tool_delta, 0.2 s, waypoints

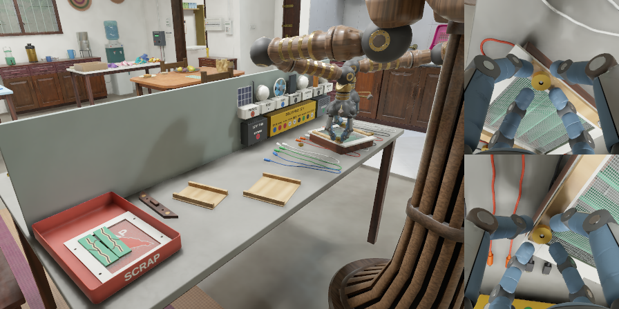R 593 514 1613, 0 100 0, -97 0 -24, 37, tips 0 -28 178, 28 -1 179, 0 29 179, -28 0 179. L 491 515 1392, 1 100 0, -90 1 -43, 38, tips 0 29 179, 28 0 179, 0 -29 179, -28 0 179. Base. Camera 1397, -1 39 92, 100 3 0

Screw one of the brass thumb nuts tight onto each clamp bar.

R500499500500500453499t500500500i500500500m500499500r500500500 L500499500500500456499t500500500i500500500m500501500r500500500
